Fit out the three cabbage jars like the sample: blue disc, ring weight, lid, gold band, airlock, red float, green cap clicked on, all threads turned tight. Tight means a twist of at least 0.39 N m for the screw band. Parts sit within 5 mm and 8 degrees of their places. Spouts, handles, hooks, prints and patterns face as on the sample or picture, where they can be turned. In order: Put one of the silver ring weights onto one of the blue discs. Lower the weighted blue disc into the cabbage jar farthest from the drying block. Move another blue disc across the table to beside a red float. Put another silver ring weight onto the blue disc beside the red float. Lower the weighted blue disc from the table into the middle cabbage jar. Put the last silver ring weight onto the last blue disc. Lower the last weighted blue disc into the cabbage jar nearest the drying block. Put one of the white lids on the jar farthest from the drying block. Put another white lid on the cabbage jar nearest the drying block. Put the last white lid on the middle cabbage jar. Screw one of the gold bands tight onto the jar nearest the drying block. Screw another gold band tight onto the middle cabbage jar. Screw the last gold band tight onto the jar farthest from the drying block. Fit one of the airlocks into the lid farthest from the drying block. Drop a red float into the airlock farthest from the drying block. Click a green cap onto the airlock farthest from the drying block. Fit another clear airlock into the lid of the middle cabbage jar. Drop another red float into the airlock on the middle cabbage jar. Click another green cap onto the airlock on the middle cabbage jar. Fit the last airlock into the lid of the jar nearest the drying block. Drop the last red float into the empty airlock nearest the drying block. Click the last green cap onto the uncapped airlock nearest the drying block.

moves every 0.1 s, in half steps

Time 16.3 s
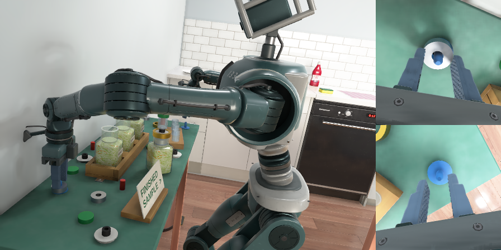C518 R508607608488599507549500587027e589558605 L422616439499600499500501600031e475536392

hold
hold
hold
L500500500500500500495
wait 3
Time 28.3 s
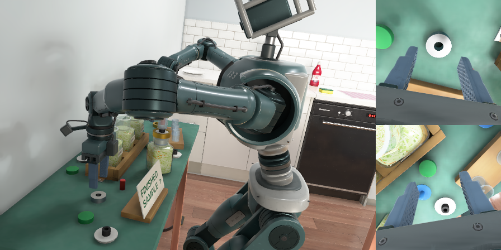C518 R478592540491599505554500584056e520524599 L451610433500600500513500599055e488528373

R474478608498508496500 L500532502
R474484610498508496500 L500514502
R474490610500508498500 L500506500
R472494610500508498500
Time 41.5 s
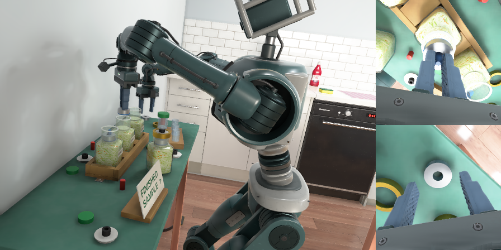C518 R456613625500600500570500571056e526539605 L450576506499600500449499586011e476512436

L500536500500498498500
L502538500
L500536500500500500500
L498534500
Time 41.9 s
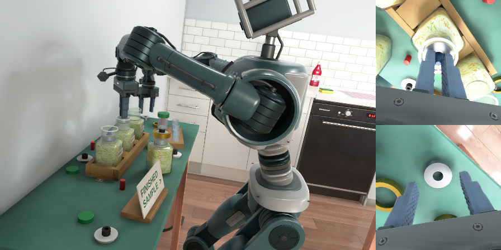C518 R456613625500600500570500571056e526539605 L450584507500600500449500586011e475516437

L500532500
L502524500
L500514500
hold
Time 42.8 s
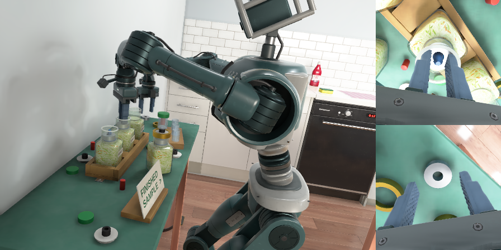C518 R456613625500600500570500571056e526539605 L450588506500600500449500586021e474519437

hold
hold
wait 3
R500510500 L500488500
R500522498500502498500 L500472500
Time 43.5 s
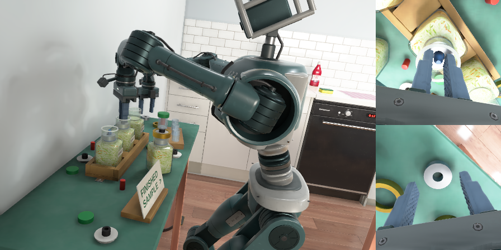C518 R456614625500600500570500571056e526539605 L450587506500600500449500586016e474519437

R500534498 L500456496e508472497
R500538498 L503450486500502500518
R500530500 L507458456500508500500
R500516500500500500480 L510474427500512500500
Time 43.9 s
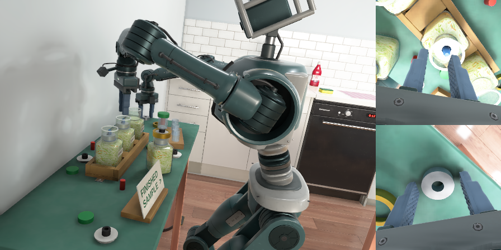C518 R456621624501600499571500571056e524542604 L451578501499600500452499588033e476513432

L512490401500516500500
L514502391500518498500
R500500500 L517508387498520498500e512494391
L517512387498520500500e520496393
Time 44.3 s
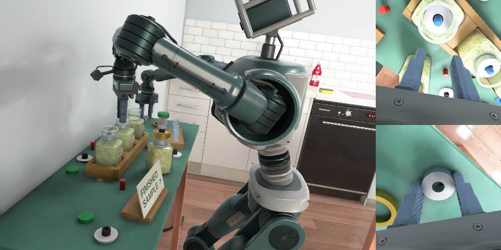C518 R456621624501600499571500571041e524542603 L454578478500600500464500593034e477510410

L515516387498520500500e524506394
R500500500500500500493 L515520387500520500500e530514394
R500500500500500500504 L515522387500518498500
L517524389498518498500
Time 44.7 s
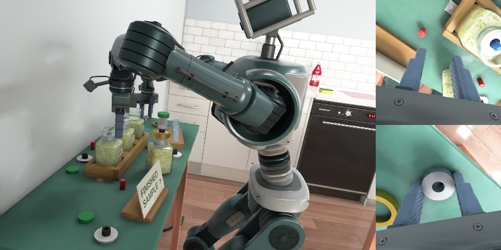C518 R456621624501600499571500571040e524542604 L458582454500600501477499597034e483513388

L517528389498518500500
L515528389498520500500e557530406
L515530389498520500500e563532415
L514532391498518500500e568538419
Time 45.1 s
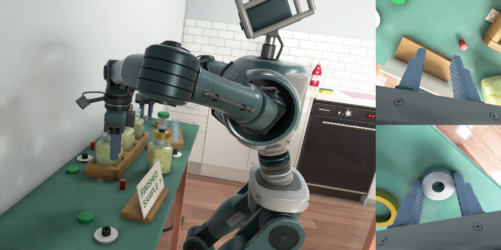C518 R456621624501600499571500571040e524542604 L461589431499600500492500600034e495520368

L514536393500518500500e572546425
L514540393500518500500e575548434
L516546395498518500500e577548442
L516550401498516500500
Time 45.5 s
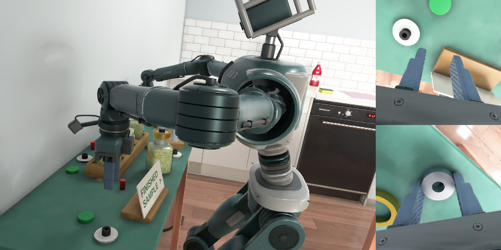C518 R456621624501600499571500571040e524542603 L465597409499600500504500600034e511530354

L513556413500514498500
L510560427500512498500
L505550454498508500500
L502536480
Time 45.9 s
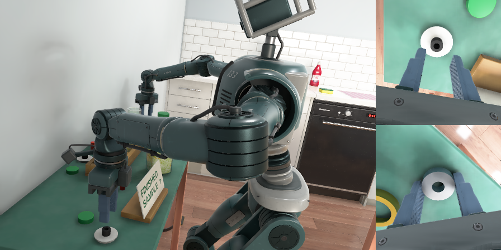C518 R456621624501600499571500571040e524542603 L467608396500600500512500599034e522537348

L498518494
hold
L500500500
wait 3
R500490500
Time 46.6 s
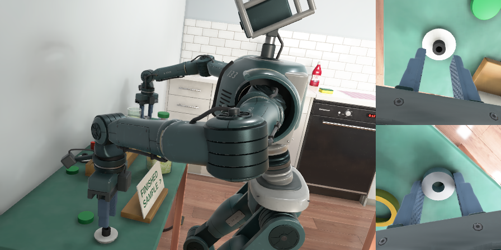C518 R456621624501600499571500571040e524542603 L467610396500600500512500599034e522538348

R502476498
R507456483500496502500
R515444461500492502500
R525446434500486500500
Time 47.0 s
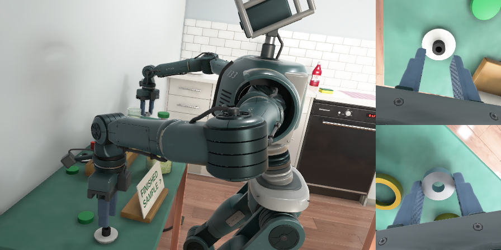C518 R458613621500600500569500573040e529538606 L467610396500600500512500599034e522538348

R533458414500482498500
R535470404500480500500 L500500500500502500500
R538476401498480500500
R540482399498480500500
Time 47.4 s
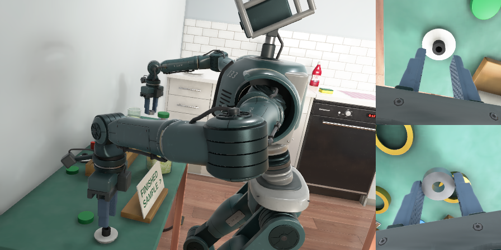C518 R465606602500600500558500581040e539536609 L467610396500600500512500599034e522538348

R538486399498480498500e516490503
R538492399500480498500
R538496401500480500500
R535504408498482500500
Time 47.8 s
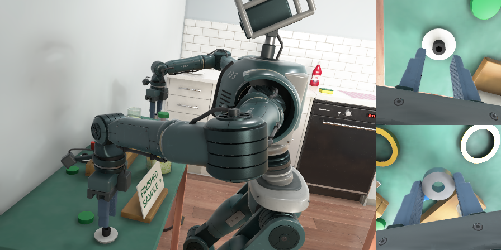C518 R473604581500600501546499589040e541535610 L467610396500600500512500599034e522538348

R530512420498484500500
R520516443498488498500
R512516469
R505510488500498500500
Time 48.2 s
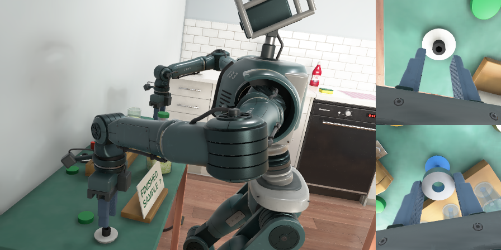C518 R478607569501600500538500592040e539535609 L467610396500600500512500599034e522538348

hold
R500500500
hold
R500502502
R498510502
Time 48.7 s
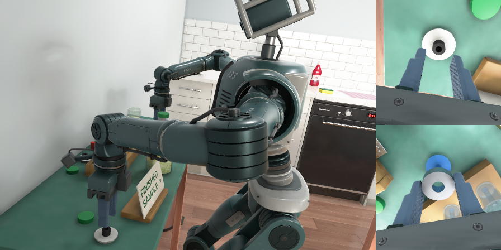C518 R478608569500600500538500593040e539535609 L467610396500600500512500599034e522538348

R498520502
R498532502
R498538502
R500540500
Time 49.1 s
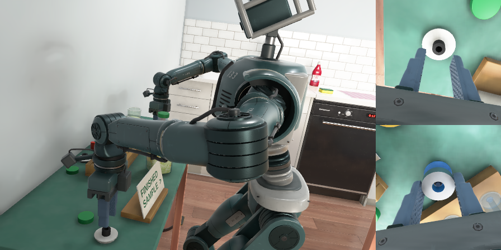C518 R478615569501600500538500593040e538537609 L467610396500600500512500599034e522538348

R500536500e486502495
R500526500
R498514500
hold
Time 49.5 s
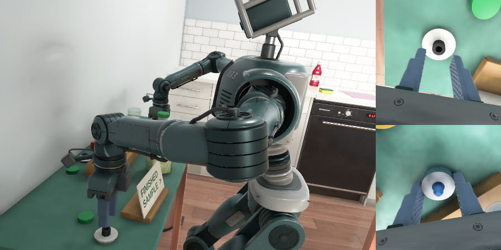C518 R478620569500600500538500593040e536537608 L467610396500600500512500599034e522538348

R500500500
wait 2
R500500500500500500510
R500500500500500500506
hold
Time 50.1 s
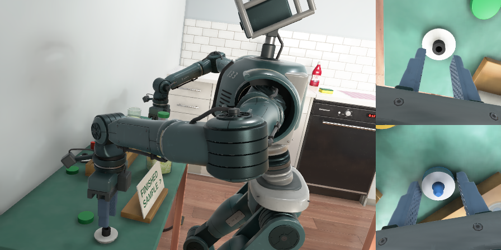C518 R478619569500600500538500593046e536537608 L467610396500600500512500599034e522538348

hold
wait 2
R500492500
R500486500
R500484500
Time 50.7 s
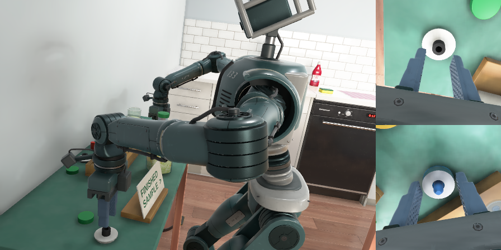C518 R478618569500600500538500593046e536537609 L467610396500600500512500599034e522538348

R502486500
hold
hold
R500500498
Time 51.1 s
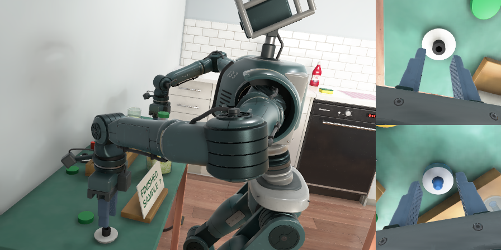C518 R478616569500600500538500593046e537537609 L467610396500600500512500599034e522538348

R500500498500500498462
hold
hold
hold
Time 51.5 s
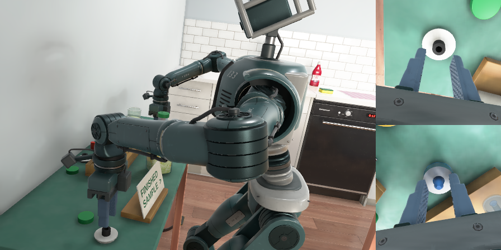C518 R478616569501600500538499593025e536537609 L467610396500600500512500599034e522538348

hold
hold
R500500502500500500495
hold
hold
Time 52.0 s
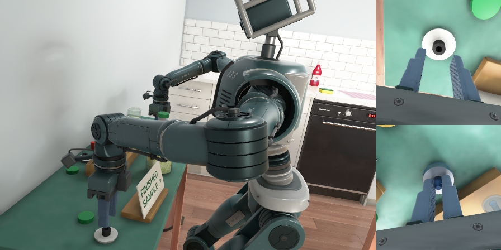C518 R478616569501600500538499593011e536537609 L467610396500600500512500599034e522538348

hold
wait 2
R500488500
R500474500
R498448496
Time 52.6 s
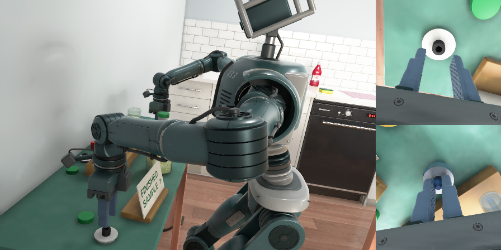C518 R478613569501600500538499593011e537536609 L467610396500600500512500599034e522538348

R495426492
R485410481
R478406470
R469406458e463458481
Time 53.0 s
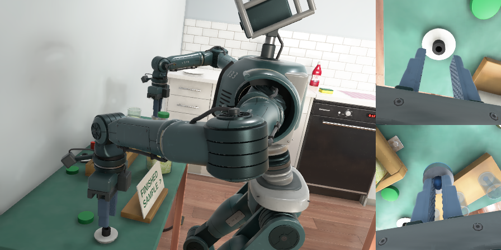C518 R475594564501600500538499593011e536532608 L467610396500600500512500599034e522538348

R464412449e454454474
R458418443e446456468
R455426438498500502500e443458462
R451432434
